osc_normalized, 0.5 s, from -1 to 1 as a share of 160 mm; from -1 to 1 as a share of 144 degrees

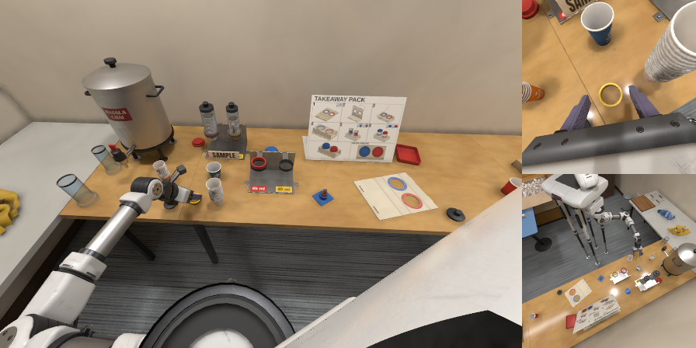R 791 1 58, 36 -44 -82, -76 -65 1, 69. Base. Camera 240 -35 705, 60 -30 -74, -45 -89 0

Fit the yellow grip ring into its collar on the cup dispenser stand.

[0.050, -0.050, -0.183, 0.000, 0.000, 0.000, -0.26, 0.000, 0.000, 0.000]
